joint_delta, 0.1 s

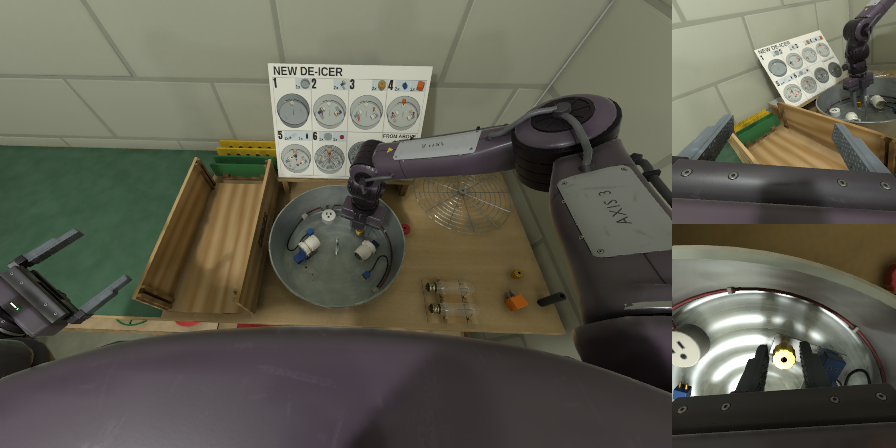R joints 89 11 -124 78 -56 5 0, 494 -57 29, 0 0 -100, -35 -94 0, 34. L joints 54 122 -126 112 59 53 -120, 284 435 268, 82 -57 -7, -56 -75 -34, 110. Torso joints 848. Base. Camera 122 5 683, 51 1 -86, 3 -100 0

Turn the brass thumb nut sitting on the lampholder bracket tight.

R526484456509536527263500 L497500502501502499501500 B500500500
